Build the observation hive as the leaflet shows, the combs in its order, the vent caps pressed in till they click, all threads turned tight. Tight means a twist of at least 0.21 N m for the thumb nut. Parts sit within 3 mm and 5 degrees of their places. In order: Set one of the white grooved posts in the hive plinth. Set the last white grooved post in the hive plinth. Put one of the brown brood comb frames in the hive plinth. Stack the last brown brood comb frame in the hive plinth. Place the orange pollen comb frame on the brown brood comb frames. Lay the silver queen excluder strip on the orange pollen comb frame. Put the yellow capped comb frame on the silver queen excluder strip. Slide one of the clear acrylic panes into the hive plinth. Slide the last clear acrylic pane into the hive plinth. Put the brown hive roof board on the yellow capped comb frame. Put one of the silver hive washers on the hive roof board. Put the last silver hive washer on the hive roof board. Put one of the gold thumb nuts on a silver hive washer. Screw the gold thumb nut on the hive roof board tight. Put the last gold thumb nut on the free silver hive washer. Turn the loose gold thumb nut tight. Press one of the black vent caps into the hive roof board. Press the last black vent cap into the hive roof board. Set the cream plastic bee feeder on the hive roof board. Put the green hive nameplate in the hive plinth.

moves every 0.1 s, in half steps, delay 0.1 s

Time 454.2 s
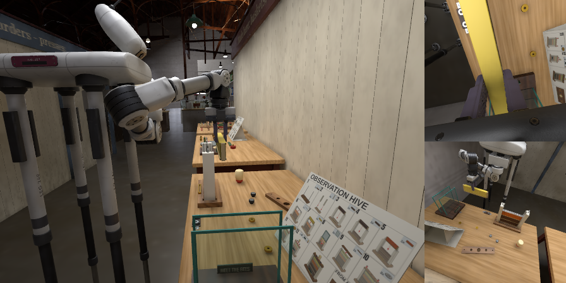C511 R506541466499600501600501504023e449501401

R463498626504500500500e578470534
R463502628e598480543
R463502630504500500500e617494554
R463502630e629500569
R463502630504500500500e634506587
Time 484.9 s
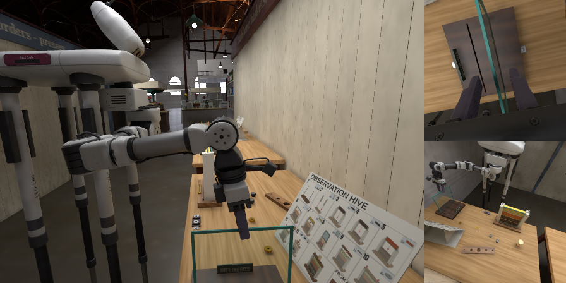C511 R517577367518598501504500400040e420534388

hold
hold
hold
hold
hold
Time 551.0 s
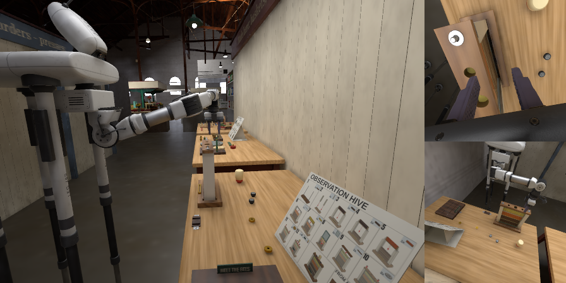C511 R508557575500600499600500504046e480510488

R569572421
R565572418500500500503
R559572416
R555570414
R551572410
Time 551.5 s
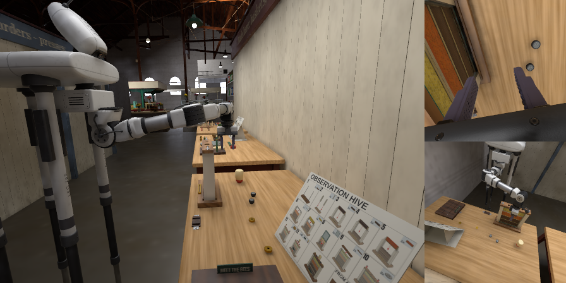C511 R525576553500600499600500504052e483520472

R546572408500500500503
R538572405
R534572403
R528572401
R524570401
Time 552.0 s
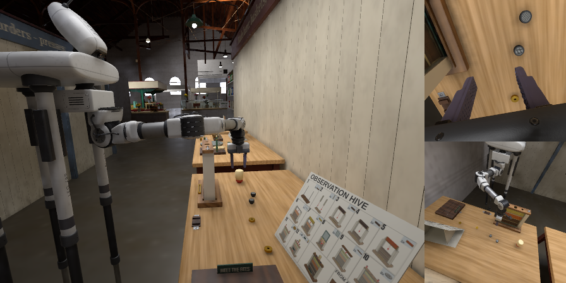C511 R536596527500600499600500504055e481530455

R518570399
R514570398
R514570396
R512568396
R512566400500500500500
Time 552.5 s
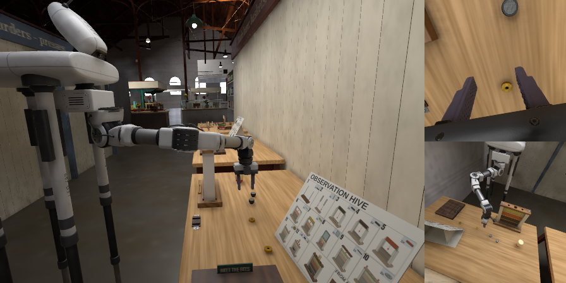C511 R541615500500600499600500504055e475538439

R510562408
R509558428e481538473
R506554450
R503546476
R500534492
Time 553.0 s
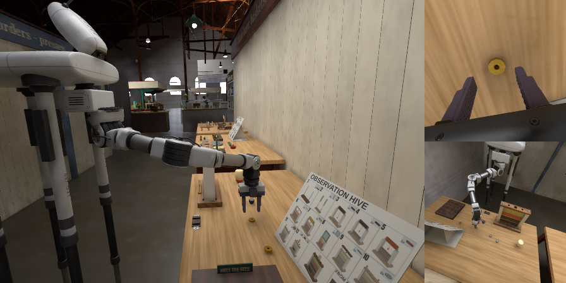C511 R543631480500600500600500504055e471547433

R498520500
hold
hold
hold
R502500500
R502506502
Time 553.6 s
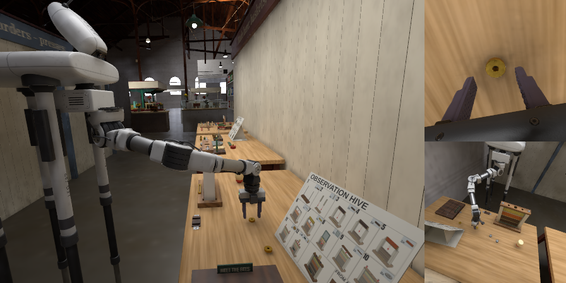C511 R543634480500600499600500504055e471549433

R502510504
R500510504
R500510504
R500510504
R502510504
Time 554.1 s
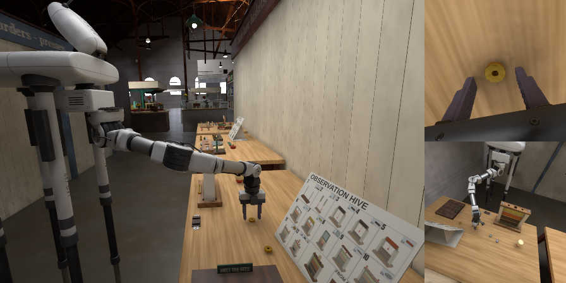C511 R543637481500600500600500504055e471550434

R502510502
R500510500
R498510500
R500510500
R500510500
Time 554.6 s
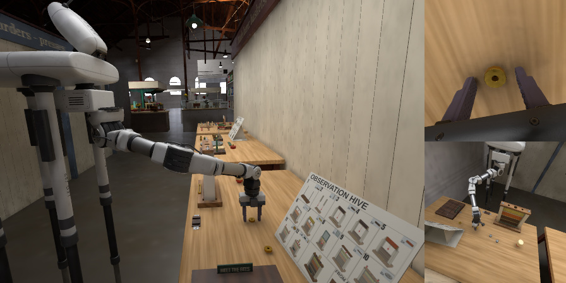C511 R543640481500600499600500504055e471552435

R500508500
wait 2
R500500500500500500460
R500500500500500500460
R500500500500500500460
hold
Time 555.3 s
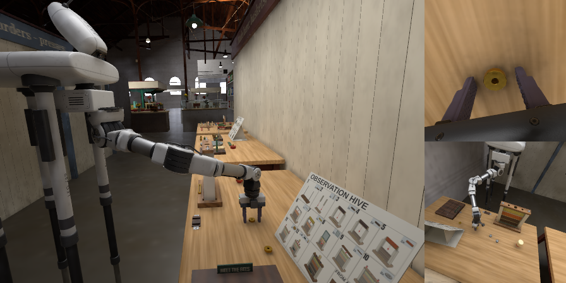C511 R543641481500600499600500504055e472552436

R500500500500500500460
R500500500500500500471
hold
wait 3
R500478500
R500452500
